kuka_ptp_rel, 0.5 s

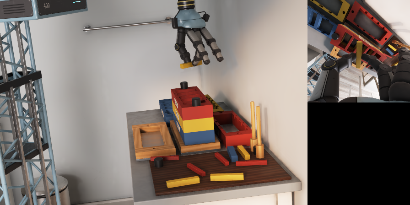R joints -23 44 -5 120 8 16 46, 589 164 280, 2 -2 -100, 83 -56 3, 13, tips 0 -19 175, 30 115 165, 0 17 178, -30 115 165. Torso joints 819. Base. Camera 1042 -1423 537, -35 91 -24, 94 33 -9

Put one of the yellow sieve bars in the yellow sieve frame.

PTP_REL {A1 -4.79, A2 3.33, A3 4.72, A4 -1.86, A5 -12.46, A6 -3.86, A7 -14.52}
GRIP(0.0)
